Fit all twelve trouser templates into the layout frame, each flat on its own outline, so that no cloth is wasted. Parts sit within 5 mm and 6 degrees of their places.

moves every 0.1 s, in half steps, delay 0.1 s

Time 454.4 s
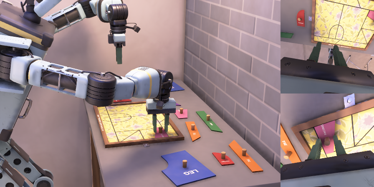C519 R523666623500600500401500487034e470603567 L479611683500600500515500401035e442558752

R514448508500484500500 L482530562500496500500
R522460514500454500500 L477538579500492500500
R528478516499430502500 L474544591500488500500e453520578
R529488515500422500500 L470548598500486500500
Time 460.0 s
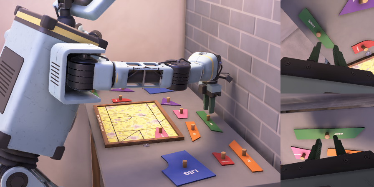C519 R576659660500600501537501407034e534600595 L443655753500600500583500445035e366587751

L479534524
L491522511
hold
hold
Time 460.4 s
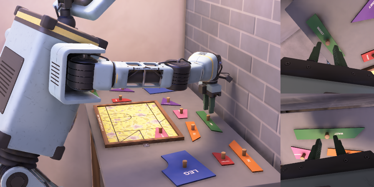C519 R576659660500600501537501407034e534600595 L440660757500600500583500445035e364588751

hold
hold
R499520502
R499538502
R500546500
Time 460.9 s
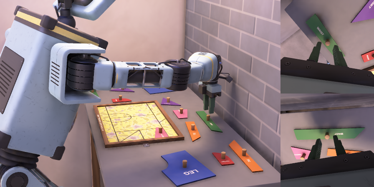C519 R576663660500600501537501407034e534602595 L440660757500600500583500445035e364588751

R500538500
R500524500
hold
hold
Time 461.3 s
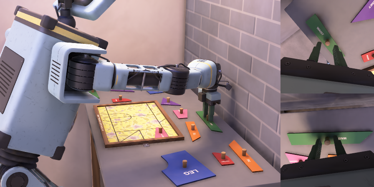C519 R576669660500600501537501407034e533605596 L440660757500600500583500445035e364588751

hold
R500500500500500500466
hold
hold
hold
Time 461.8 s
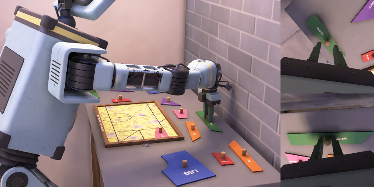C519 R576669660500600501537501407015e533605596 L440660757500600500583500445035e364588751

hold
hold
R500484500
R498458499
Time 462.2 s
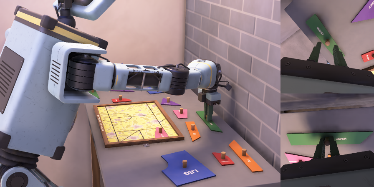C519 R576668660500600501537501407014e533604596 L440660757500600500583500445035e364588751

R481440494500494500500e519468471
R454440486499486502500e523468447
R431454479499470502500e524478434
R421474477501446503500e519490436
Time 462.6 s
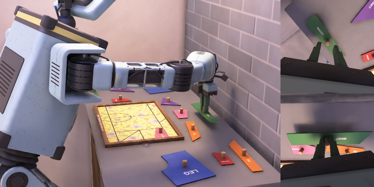C519 R568656658500600501547501412014e537598586 L440660757500600500583500445035e364589751

R417492475499428502500
R421498477499422502500
R424502478499422502500
R428500480501420503500
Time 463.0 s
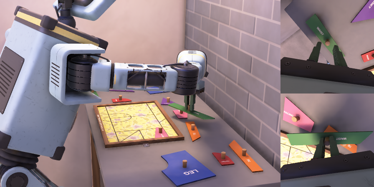C519 R549655652499600501590501456014e539598576 L440660757500600500583500445035e364589751

R429500478501420503500e504496471
R429500478499422502500e503494477
R426500479500422500500e502496481
R428500480500424500500e501502483
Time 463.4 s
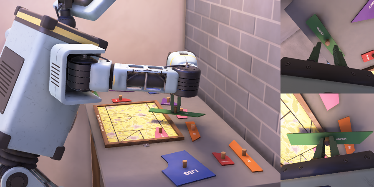C519 R535655648499600501600501506014e540598571 L440660757500600500583500445035e364589751

R429500478499424502500e501500487
R429502478499424502500e501500492
R428498480502422501500e500498496
R428498480502422501500e500498500
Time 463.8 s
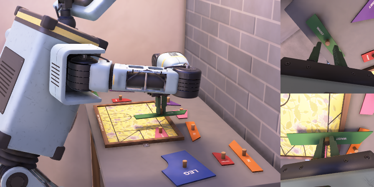C519 R520655643499600500581501559014e540598569 L440660757500600500583500445035e364589751

R428500480500422500500e500498504
R428500480500424500500
R428498480500422500500
R429500478500422500500
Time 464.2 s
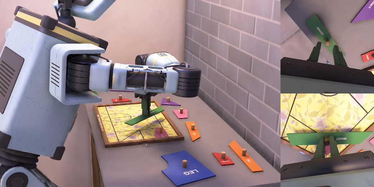C519 R505655639499600500535500594014e540598570 L440660757500600500583500445035e364589751

R431500479500424500500
R428500480500424500500
R423500477500428500500e496496533
R415500474502438501500e492498543
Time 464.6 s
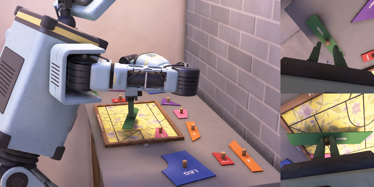C519 R489655634500600500480500598014e539598576 L440660757500600500583500445035e364588751

R415506476501456503500e489508550
R421518477499478502500
R443526482
R470536489
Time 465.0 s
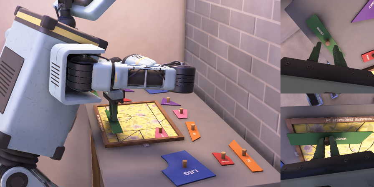C519 R473658630499600501460499592014e537601586 L440660757500600500583500445035e364589751

R488534497500500500500
R498520499
hold
R500500500
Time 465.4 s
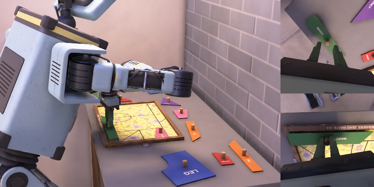C519 R471663629499600501460499592014e536605587 L440660757500600500583500445035e364589751

hold
R499502502 L500508500
R502510505 L500526500
R502516505 L500540500498500499500e509498504
R501516503 L500544500
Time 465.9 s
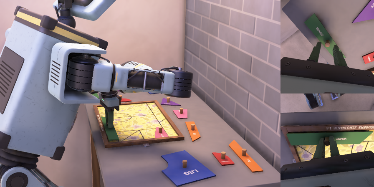C519 R471665630499600500460499592014e536606587 L440665756500600500583499445035e366589751

R500512500 L502532501
R497508497 L498518499
R497504497
R497502497498500499500
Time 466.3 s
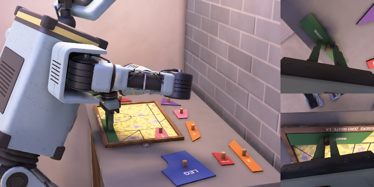C519 R471667629500600500460499592014e536607587 L440669757501600500583499445035e367589751

hold
hold
R500500500499500502520 L500500500500500500466
hold
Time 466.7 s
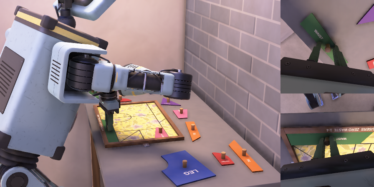C519 R471667629499600500460500592021e535607587 L440669757501600500583499445029e367589751

hold
hold
R500496500 L501496498
R504474502 L501474498
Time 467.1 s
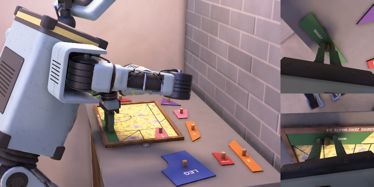C519 R471666629499600499460500592034e535607587 L440669756501600500583499445014e367589751

R511450500 L503448493
R542448503 L513436466
R576460505 L520442434
R604478506500498500500 L527462407
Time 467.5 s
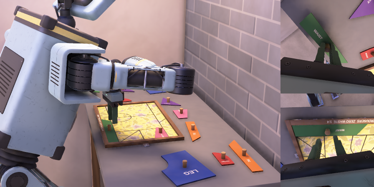C519 R482656630499600500460500591034e539599580 L443656747501600500583499445014e366587751

R615492506500496500500 L532484392499502502500
R619500508500496500500 L532498385499504502500e561484516
R619500508501496498500 L532500385e572482514
R619500506501496498500 L532500385498502499500e587482510
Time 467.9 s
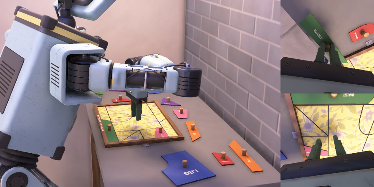C519 R505656631499600500457500590034e540596563 L449655725500600500582500443014e378584754

R619500508502496501500 L533500384498504499500
R619502508502494501500e498490469 L534500386
R619502508501494498500e499488482 L535500384500502500500
R615500506 L531502389500502500500
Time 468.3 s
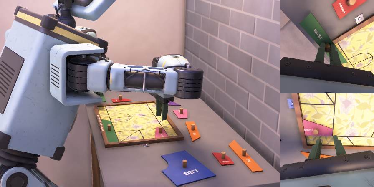C519 R533656633499600501454499589034e540594556 L456655698500600500581500441014e402581753

R609502506501496498500 L529504393
R595504506 L525512408
R578510506 L522520424
R559516506 L514532454
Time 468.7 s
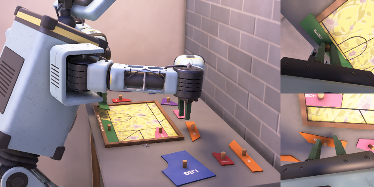C519 R551657634499600501452499588034e540595557 L461658681500600500581500441014e426583747

R541522505 L507540479e530522487
R521516502 L502530496
R506508501
hold
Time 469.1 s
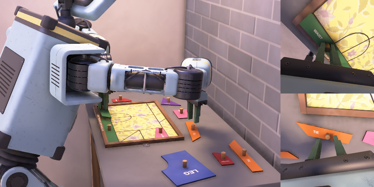C519 R557660634499600501452499588034e540596559 L461663678500600500581500441014e430587745

L500498500500502500500
L500500500
hold
R500502500
R500516500 L500504500501500498500
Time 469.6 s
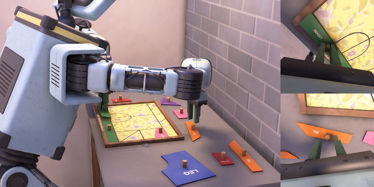C519 R557660634499600501452499588034e540596559 L461663678500600500580500440014e429586745

R501532503 L501510498499500497500
R501540503498498499500e500512511 L501514498
R501538503e500510511 L500514500
R499524502500500500500 L497510501
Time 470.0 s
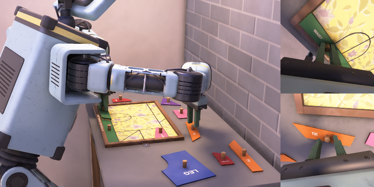C519 R557666635500600500452500588034e540599561 L461665678501600499580499441014e429588745

L493506501
R500500500
hold
hold
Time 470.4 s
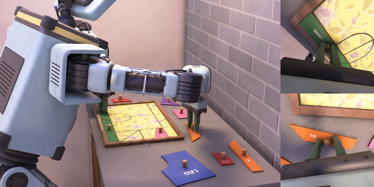C519 R557668635500600501452499588034e540600561 L461667678501600499580498440014e429589745

R500500500500500500466 L500500500500500500520
hold
hold
hold
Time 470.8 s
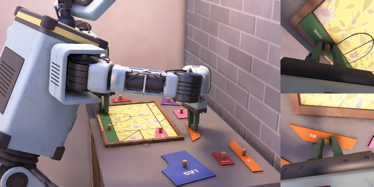C519 R557668635500600501452499588015e540600561 L460667678501600499580498440034e429589745

hold
hold
R500488500 L500488500
R497460501 L500464500
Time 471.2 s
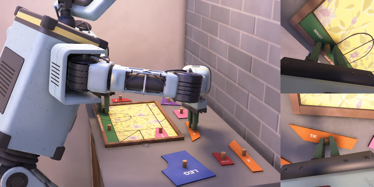C519 R557668635500600500452499588014e540599561 L461666678501600499580498440034e429588745

R493442501500512500500 L500446500
R482448501500534500500 L498444499501500503500
R478466499500556500500 L498458499e499466497
R482480501500570500500 L500480500
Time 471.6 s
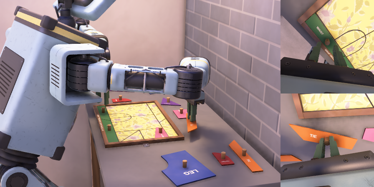C519 R554657635500600501473499596014e540595559 L460655678501600500580499440034e428581745

R487488501500578500500e501492498 L500496500
R486494503500580500500e501494498
R486494503500580500500e500496496
R484494502500580500500e500498500
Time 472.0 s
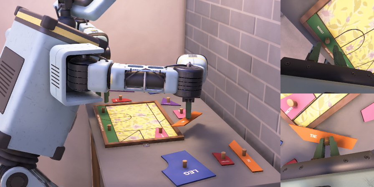C519 R551655635500600501530499595014e540594559 L460654678500600500580500440034e428581745

R485496500500580500500
R485498500500580500500
R485498500500580500500
R485498500500580500500
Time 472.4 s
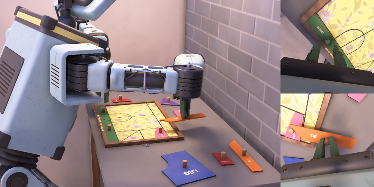C519 R547655635500600501578499562014e540595558 L460655678500600500580500440034e428581745

R484498502502580501500e500498500
R484500502502580501500e500496500
R485498500500580500500
R485500500499580502500
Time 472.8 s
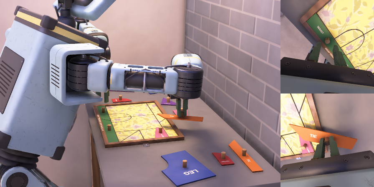C519 R544654636501600501600499500014e540595558 L460655678500600500580500440034e428581745

R484500502499580502500
R484500502500580500500e500502500
R482502501500580500500e500498500
R482502501500580500500
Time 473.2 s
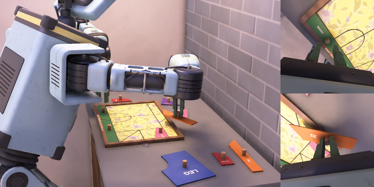C519 R540655636500600501583500444014e540596558 L460654678500600500580500440034e428581745

R473506501499570502500
R458516501502546501500
R455526502500526500500
R471538501
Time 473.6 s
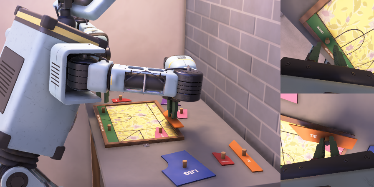C519 R532659636500600501562500422014e540598559 L460655678500600500580500440034e428581745

R487536499
R498520499
hold
hold
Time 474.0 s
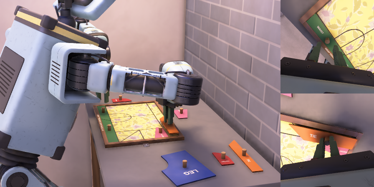C519 R532663636500600500562500422014e540601560 L460655678500600500580500440034e428581745

R497506501502500501500
R497512501
R500514500
R500512500
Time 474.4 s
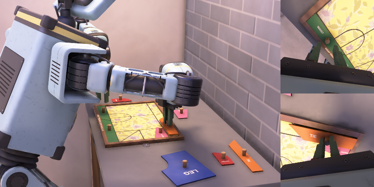C519 R531665636500600501562501422014e539602559 L460655678500600500580500440034e428581745

R500510500
R501506498
hold
R501502498
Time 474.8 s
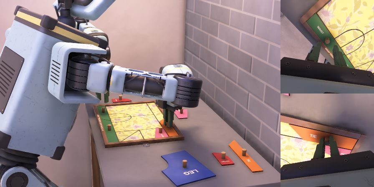C519 R531666636500600501562501422014e539603559 L460655678500600500580500440034e428581745

hold
hold
R500500500500500500520
hold
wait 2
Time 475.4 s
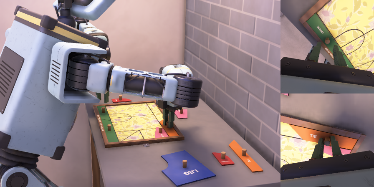C519 R531666636500600501562501422034e539603559 L460655678500600500580500440034e428581745

hold
hold
R501486503e503484503
R499460506
R498446530501502498500
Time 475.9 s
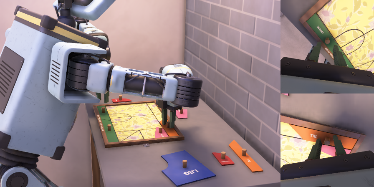C519 R532664636500600501562501422034e540600560 L460655678500600500580500440034e428581745

R494454563500506500500
R492472595500512500500
R491488612500516500500
R490498618500518500500
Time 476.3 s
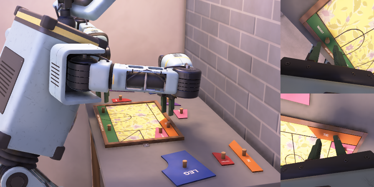C519 R530656654500600501556501417034e539598577 L460655678500600500580500440034e428581745

R490500618500520500500e471494618
R491500616500518500500
R492498610501518498500
R492502599501516498500
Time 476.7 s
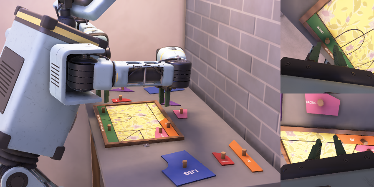C519 R528655676499600500546501411034e531598602 L460655678500600500580500440034e428581745

R495502587501514498500
R495500572501510498500
R496500559
R498500540503502499500
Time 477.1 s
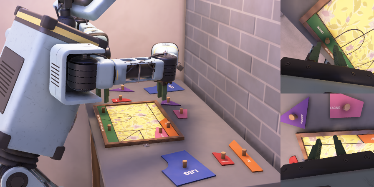C519 R527656695500600500537500407034e521598618 L460655678500600500580500440034e428581745

hold
hold
R503500499500500500500
hold
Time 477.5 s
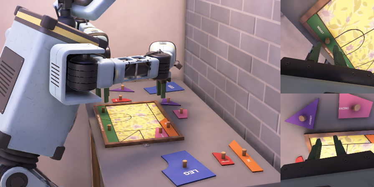C519 R527656697500600501537501407034e519598620 L460655678500600500580500440034e428581745

hold
B501502495
B505506482
B511511464
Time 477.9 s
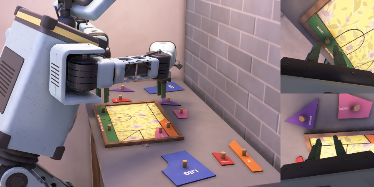C519 R528655696500600501536501407034e519598619 L461654678500600500580500439034e431581746

B516516448
B518518441
B518518442
R498500499 B516516450
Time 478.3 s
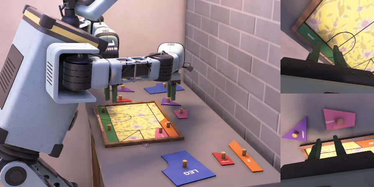C519 R542656687500600501521501402034e522598611 L473655679500600500569500428034e455581751

B511511464
B504505484
L499498497
hold
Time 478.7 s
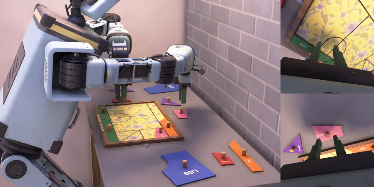C519 R550656681500600501513501401034e523598608 L481655678500600500563500422034e465581752

hold
hold
hold
hold
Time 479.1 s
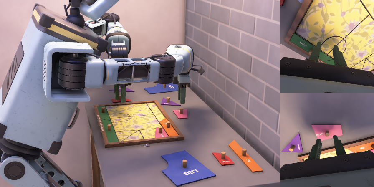C519 R549656681500600501513501401034e522598608 L480655678500600500563500422034e465581751

hold
R500516500
R500532500
R500544500
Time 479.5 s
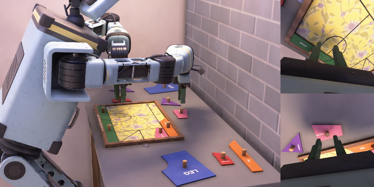C519 R549659680500600501513501401034e522600608 L480654678500600500563500422034e465581751

R500546500
R500544500
R499534502
R499518502
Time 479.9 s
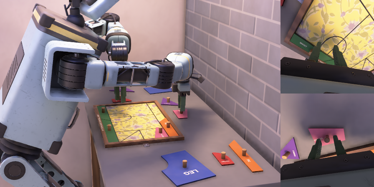C519 R549667680500600501513501401034e521605609 L480654678500600500563500422034e465581751

hold
hold
hold
R500500500500500500466
hold
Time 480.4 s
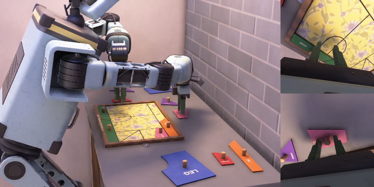C519 R549669681500600501513501401034e521605609 L480654678500600500563500422034e465581751

hold
hold
hold
hold
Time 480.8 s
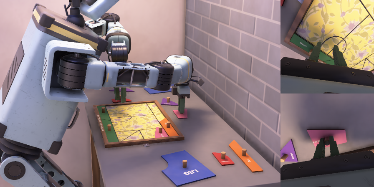C519 R549669681500600501513501401014e521605609 L480654678500600500563500422034e465581751

R499484497 L513500510
R497456497 L535500524500498500500
R490440483 L559502541500496500500
R473440458e535468435 L574502552500494500500
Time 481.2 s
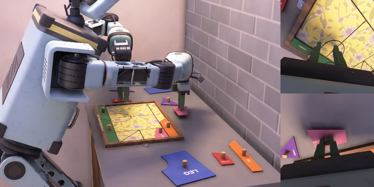C519 R547659678500600501513501401014e523601606 L489655684500600500565500424034e462581754

R456456431e542476409 L582502557500494500500
R444476413e536490398 L591502561500492500500
R437494403499498502500e527502392 L596502566500492500500
R434498401 L597502568501492498500
